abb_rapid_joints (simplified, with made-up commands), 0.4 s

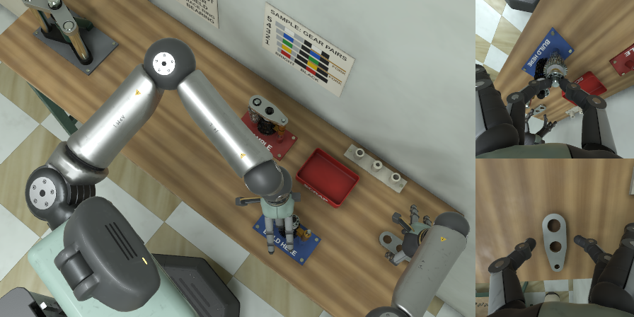R joints 94 31 -116 51 -71 31 101, 653 -305 40, -5 24 -97, 98 21 0, 63, tips 0 -41 145, 23 102 129, 0 40 147, -23 102 129. L joints 117 7 -107 110 -65 14 63, 445 -50 159, 10 -8 -99, 65 76 0, 11, tips 0 16 145, 23 -102 129, 0 -13 144, -23 -97 134. Torso joints 706. Base. Camera 154 -229 1448, 22 26 -94, 76 -65 0
T_ROB_R: MoveAbsJ [94.0,31.1,-115.6,51.4,-70.5,30.9,101.0], v10, fine, tool0;
T_ROB_R: g_MoveTo 62.8;
T_ROB_R: Set_thumb [0.0,-40.9,144.9];
T_ROB_R: Set_index [23.0,102.4,129.1];
T_ROB_R: Set_middle [0.0,39.5,146.7];
T_ROB_R: Set_ring [-23.0,102.3,129.2];
T_ROB_L: MoveAbsJ [116.6,7.2,-107.0,109.5,-65.1,13.7,63.0], v10, fine, tool0;
T_ROB_L: g_MoveTo 11.4;
T_ROB_L: Set_thumb [0.0,16.4,144.6];
T_ROB_L: Set_index [23.0,-102.5,129.4];
T_ROB_L: Set_middle [0.0,-12.7,144.1];
T_ROB_L: Set_ring [-23.0,-96.6,134.1];
Set_torso [706.1];
Set_base [0.0,0.0,0.0];

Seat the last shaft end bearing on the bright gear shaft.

T_ROB_R: MoveAbsJ [93.2,30.8,-115.6,50.8,-70.0,30.8,100.9], v30, fine, tool0;
T_ROB_R: g_MoveTo 53.3;
T_ROB_R: Set_thumb [0.0,-35.9,144.9];
T_ROB_R: Set_index [23.0,102.4,129.4];
T_ROB_R: Set_middle [0.0,34.5,146.7];
T_ROB_R: Set_ring [-23.0,101.9,130.0];
T_ROB_L: MoveAbsJ [116.8,7.2,-106.8,109.5,-65.5,14.4,62.9], v10, fine, tool0;
T_ROB_L: g_MoveTo 24.8;
T_ROB_L: Set_thumb [0.0,23.3,141.7];
T_ROB_L: Set_index [23.0,-98.0,132.9];
T_ROB_L: Set_middle [0.0,-11.7,140.4];
T_ROB_L: Set_ring [-23.0,-95.0,135.3];
Set_torso [704.9];
Set_base [0.1,0.0,0.0];
